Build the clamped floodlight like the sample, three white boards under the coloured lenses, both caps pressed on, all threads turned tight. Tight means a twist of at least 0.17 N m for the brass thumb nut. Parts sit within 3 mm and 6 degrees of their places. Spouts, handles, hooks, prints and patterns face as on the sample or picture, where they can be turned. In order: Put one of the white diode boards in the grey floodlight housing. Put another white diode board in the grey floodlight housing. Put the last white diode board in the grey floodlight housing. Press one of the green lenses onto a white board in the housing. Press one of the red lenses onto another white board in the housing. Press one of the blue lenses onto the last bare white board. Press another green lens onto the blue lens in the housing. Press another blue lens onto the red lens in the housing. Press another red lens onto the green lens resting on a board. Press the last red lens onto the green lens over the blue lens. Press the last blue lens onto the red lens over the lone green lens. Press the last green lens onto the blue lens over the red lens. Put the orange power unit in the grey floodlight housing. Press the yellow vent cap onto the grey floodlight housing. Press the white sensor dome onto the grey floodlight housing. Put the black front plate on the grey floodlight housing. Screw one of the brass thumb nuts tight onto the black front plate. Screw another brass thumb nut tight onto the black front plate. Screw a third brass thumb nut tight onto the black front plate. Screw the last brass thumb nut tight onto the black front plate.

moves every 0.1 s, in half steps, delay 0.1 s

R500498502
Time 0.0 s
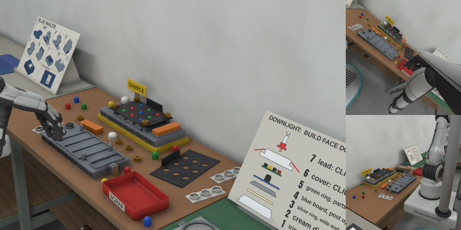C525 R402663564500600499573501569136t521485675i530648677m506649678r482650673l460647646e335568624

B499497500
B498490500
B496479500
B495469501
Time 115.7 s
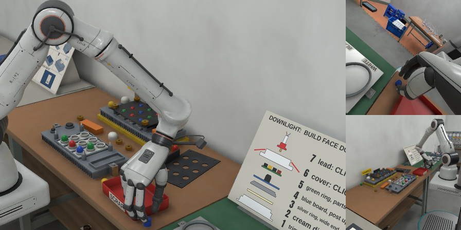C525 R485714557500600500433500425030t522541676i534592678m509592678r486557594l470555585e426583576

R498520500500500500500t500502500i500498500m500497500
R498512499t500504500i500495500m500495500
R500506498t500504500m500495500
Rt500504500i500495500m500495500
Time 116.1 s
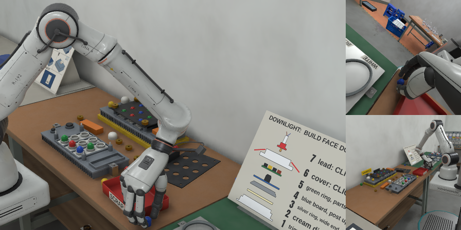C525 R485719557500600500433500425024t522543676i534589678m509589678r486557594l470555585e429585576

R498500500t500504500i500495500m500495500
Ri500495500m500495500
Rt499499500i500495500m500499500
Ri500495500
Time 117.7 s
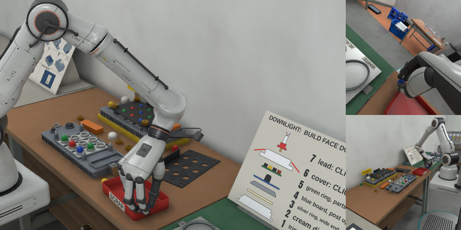C525 R483708561501600500439500420014t522546676i534581678m508584678r486557584l470557576e422580577

R450454582498472500500m500495498r500501497
R448468589498470500500t500509497i499495498r500502498l500501498
R446480591500468502500
R446488591502468501500r499502499l500501499
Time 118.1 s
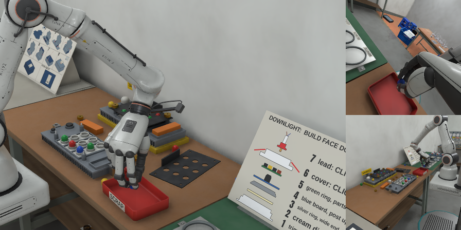C525 R473699579501600499459499409014t522546676i534580678m509584678r486559581l469559573e408573581

R446492591502468501500
R445496594502466501500
R445498594500464502500i499496499r500501499
R447500593500464502500
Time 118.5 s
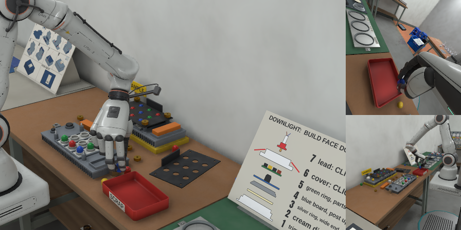C525 R461698599501600499483499401014t521546676i534580678m509584678r485560580l469559572e397570585

R447500593502464501500
R447500593505464503500
R447500593503464503500
R445500594502464501500
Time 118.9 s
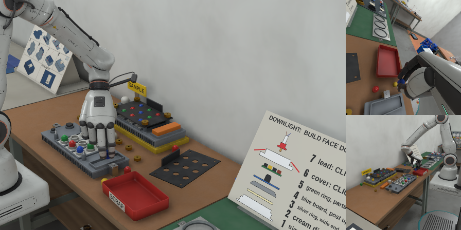C525 R450698620501600499511499401014t521547676i534580678m509584678r486561579l469559572e391570590

R445500594502466501500
R447500593502466501500
R449502593503468503500
R447506593503468503500
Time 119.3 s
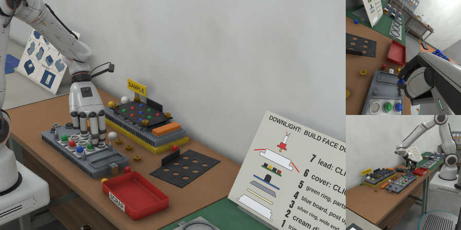C525 R438698640501600498537498407014t521547676i534580678m509584678r486561579l469559572e387571596

R448510591502470501500
R450514588504472501500
R457524576504478501500
R467530558502482501500
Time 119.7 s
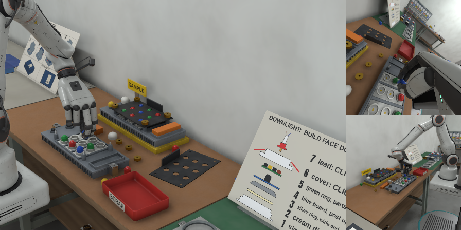C525 R426700660501600499556498417014t521547676i534580678m509584678r486561579l469559572e383574605

R483530533503488503500
R495524512
R500514502502498501500
hold
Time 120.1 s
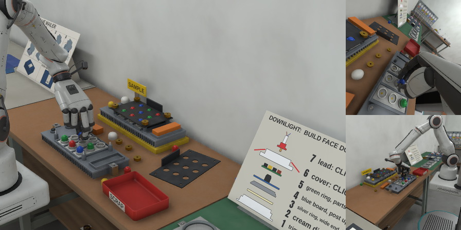C525 R423706666501600499562499421014t521547676i534580678m509584678r486561579l469559572e382577612

hold
hold
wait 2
R503498495
hold
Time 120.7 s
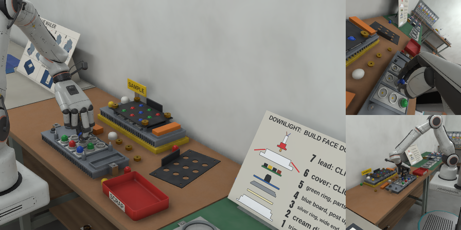C525 R423707667500600500562499422014t521547676i534580678m509584678r486561579l469559572e382577612

hold
R501500498
hold
hold
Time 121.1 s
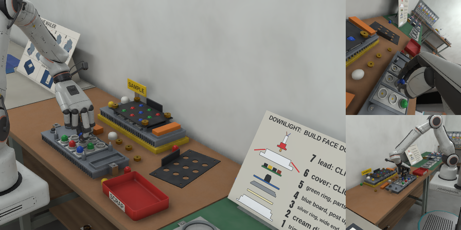C525 R423707666500600500562499422014t521547676i534580678m509584678r486561579l469559572e382577612

hold
R502502500
R502506500
R501508498
R501506498
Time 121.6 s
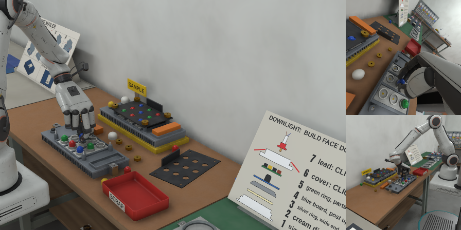C525 R423708667500600500562499422014t521547676i534580678m509584678r486561579l469559572e382578613

R500506498
R500508498
R500508498
R501508496
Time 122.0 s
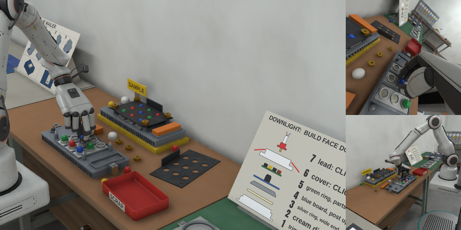C525 R423710667500600499562499422014t521547676i534580678m509584678r486561579l469559572e383578614

R501506498502500500500
R501504498
R500504498
hold
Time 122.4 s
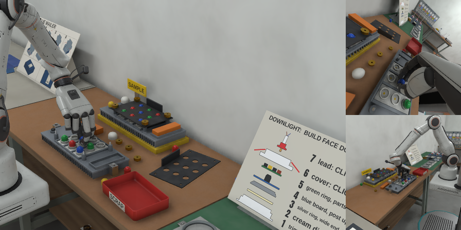C525 R423711666501600500562500421014t521546676i534580678m508583677r486561579l469559572e383579614

hold
R500502498t500504499i499498499m500498500
Rt500499500i500499500m500499500
Ri500501500m500501500
R500500498t500499500i500502500m500502500
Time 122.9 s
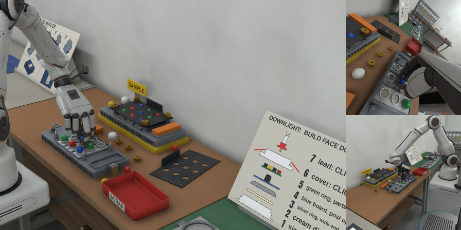C525 R423711667501600500562499421016t521544676i534580678m508583677r486561579l469559572e383579614

R500492498t500499500i500503500m500503500
R501480498t500498500i500504500m500504500
R510460498500494500500t500497500m500503500
R522446499500488500500t500498500i500506500m500503500r500500504l501498504
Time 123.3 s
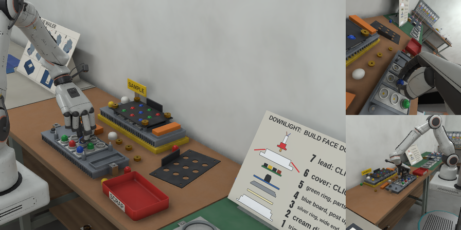C525 R424708667501600500562500422021t521543676i534584678m508587677r486561579l469559572e382578613

R551448498500478500500t500497500i500508500m500504501r500498505l500498504
R578458499500470500500t500499500m500504501r500497510l501497508
R592472498500466500500l500499505
R593482500500466498500r500500505l501500505
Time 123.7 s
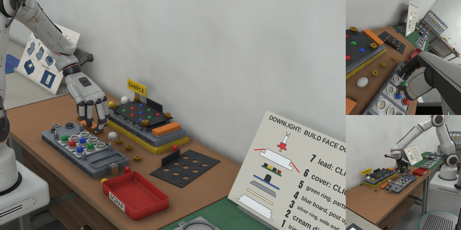C525 R436698667500600500576500435029t521540676i534592678m509591678r486558587l469556579e384574606

R588492499501466498500r500500503l501500502
R586494500501464498500r500500503l501500502
R584494498501464498500l500500502
R580496499501466498500r500499502l500500502
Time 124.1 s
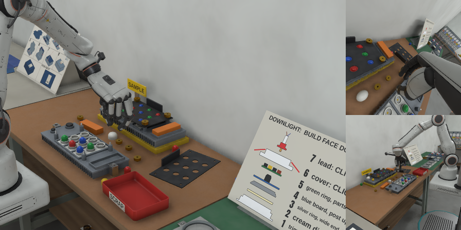C525 R456696667499600499590501457030t521540676i534592678m509592678r486558592l469556582e388573601

R580498499501464498500
R582500499501464496500l501499501
R582500499503466495500l501499501
R582500500503466497500
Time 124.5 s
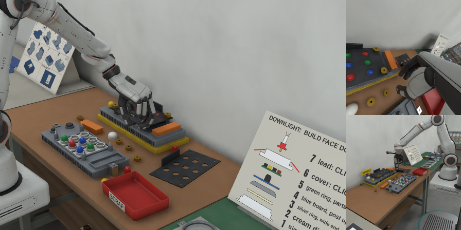C525 R473696667499600499599500483030t521540676i534592678m509592678r486557594l470556584e392573599

R584504500501464498500
R586510500501464498500
R590518499501466498500
R588526499503468497500
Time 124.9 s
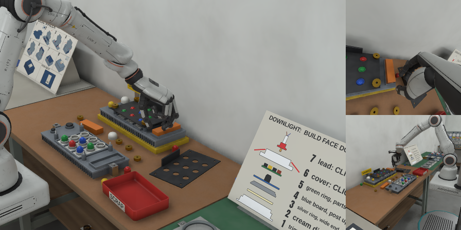C525 R492698668499600499599501510030t521540676i534592678m509592678r486557594l470555585e400575598

R569538497503472497500
R547546497503478497500
R524538498503486497500
R508526500501494498500
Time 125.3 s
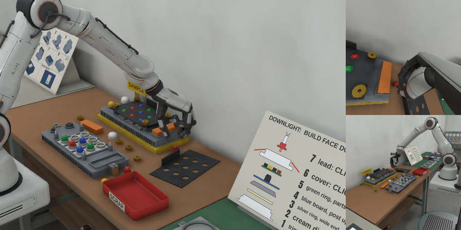C525 R505707667500600499596501530030t521540676i534592678m509592678r486557594l470555585e411580601

R500512500501498498500
hold
hold
hold
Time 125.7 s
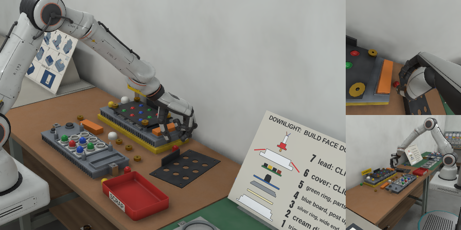C525 R506709668501600500595500532030t521540676i534592678m509592678r486557594l470555585e413582601

hold
hold
hold
R498498499
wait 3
R500510498
R498522499
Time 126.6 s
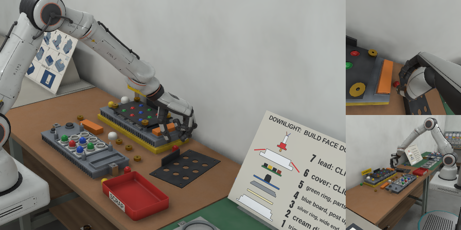C525 R506709668501600500595499531030t521540676i534592678m509592678r486557594l470555585e413582601

R498530499
R500532500
R500528500
R500520498t500502500i500498500m500497500
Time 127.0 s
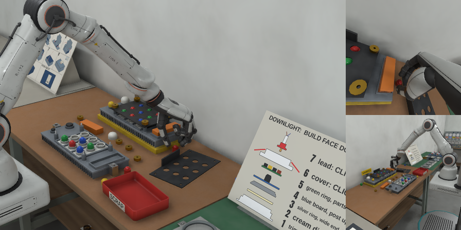C525 R506715668500600500595500531030t521540676i534592678m509592678r486557594l470555585e415584603

R498510499t500504500i500495500m500495500
R500506498
Rt500503500i500495500m500495500
Rt500503500i500495500m500495500
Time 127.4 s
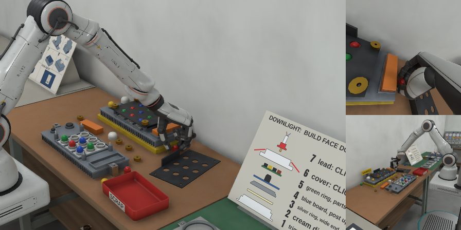C525 R506719668500600500595500531023t521544676i534588678m508588678r486557594l470555585e417585605

Ri500495500m500495500
Rt500503501i500495500m500495500
Rt500498500i500495500m501500500
Rt500502499i500499499m500498499
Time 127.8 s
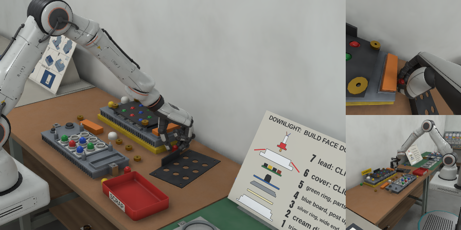C525 R506719668501600500595499531017t521545677i534583678m509583679r486557594l470555585e417586605

Rt501507498i499498499m500497498r500501498l500500498
Rt501509498r500500496l501500496
Rr500500496l501501496
Ri499497499m500496499r500500496l501501496
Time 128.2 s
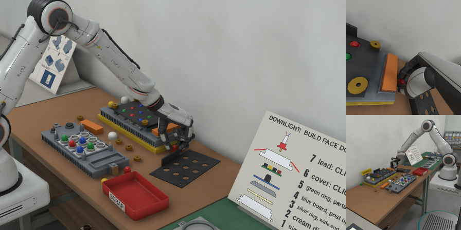C525 R506719668501600500595500531015t521546676i534583678m509583678r486557592l470555583e417586605

Rr500500496l501501496
R498488499r500501496
R498474499m500496498r500501496l500501497
R498448500500504500500r500501496l500501497
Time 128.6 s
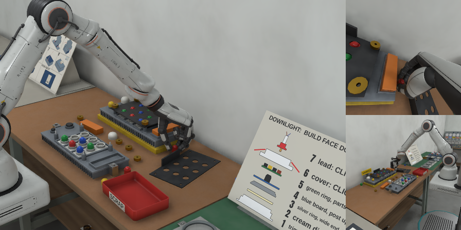C525 R506718668500600500595500531015t522546676i533583678m509583678r486557587l470557578e416585604

R494426499500508500500
R478410501500510500500t500508498i500496499r499501497l500501497
R458410504500510500500t500509498r499501497
R428432507498512500500t500510498m500495498r499502498l500501498
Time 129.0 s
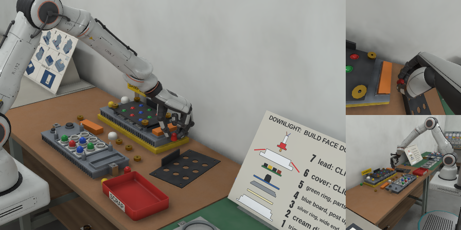C525 R504704668501600500596499526015t522546676i533582678m509583678r486558583l470558575e410579600

R403466509499514502500r500502498l500501499
R393486510499516502500
R389496511499516502500t501509497i499495498r500502499
R385500510499516502500
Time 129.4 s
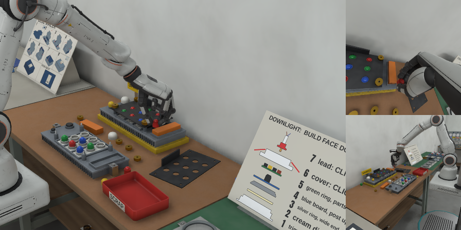C525 R485694670501600500599499516015t521546677i534582678m509583678r486560580l469559573e396573595

R387500509499516502500
R389500509499516502500
R387502509499516502500
R387502509499514502500
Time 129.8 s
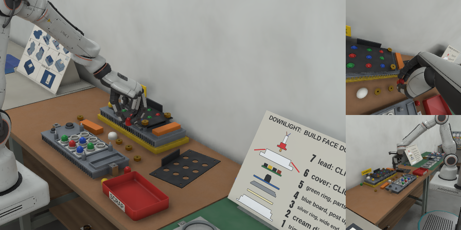C525 R461694672502600500600498503015t522546676i534582678m509583678r486561580l469559573e387570593

R389502509499514504500
R389500511499514504500
R389502511499514504500
R389508509499514504500
